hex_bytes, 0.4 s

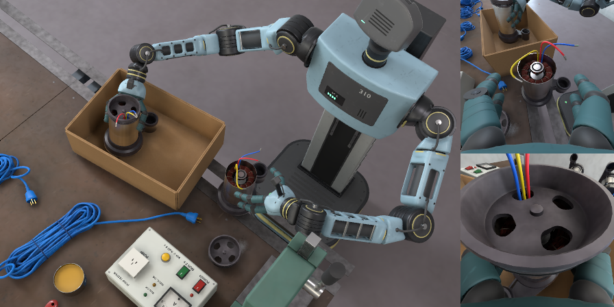R -231 1375 855, -23 46 -86, -97 -13 19, 84, tips 19 -51 130, 19 49 132, -19 48 132, -19 -53 131. L 173 1299 609, -50 57 65, 79 0 61, 112, tips 18 64 131, 19 -64 131, -19 -64 131, -19 64 131. Camera 1506, 6 87 48, 100 -7 0

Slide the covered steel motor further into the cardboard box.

7D08358057C480981A62780080080080080080080080080080080080076A8058C0800800800000800800800800800800800800800800800800
